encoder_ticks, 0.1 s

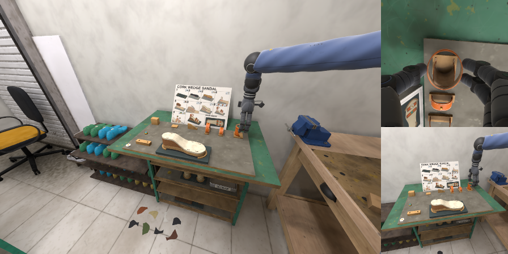R joints 134 48 -133 98 -79 26 -24, 764 -447 87, 0 -1 -100, -91 42 -1, 61, tips 0 -43 177, 15 41 178, -15 41 178. Torso joints 512. Base. Head -9 30. Camera 145 -21 473, 85 -14 -50, -16 -99 0
3577,2592,532,3161,1152,2344,1778,61,0,-43,177,15,41,178,-15,41,178,512,0,0,2048,1941,2386

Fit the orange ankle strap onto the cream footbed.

3577,2592,532,3161,1152,2344,1778,45,0,-31,174,15,33,177,-15,33,177,512,0,0,2048,1943,2387
